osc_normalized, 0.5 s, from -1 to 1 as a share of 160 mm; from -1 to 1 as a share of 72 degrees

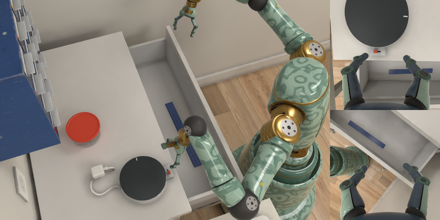R 527 -83 328, 4 46 -89, 100 -9 0, 58, tips 0 -35 97, 0 34 97. L 370 375 277, 33 28 -90, 68 -73 2, 57, tips 0 36 97, 0 -32 97. Camera 168 822 1357, 23 -47 -85, -90 -43 0

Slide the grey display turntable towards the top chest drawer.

[0.000, 0.000, 0.000, 0.000, 0.000, 0.000, -0.39, 0.000, 0.000, 0.000, 0.000, 0.000, 0.000, -0.147, -0.006, -0.009, -0.018, 0.025, 0.024, -0.42, 0.000, 0.000, 0.000, 0.000, -0.014, 0.001]
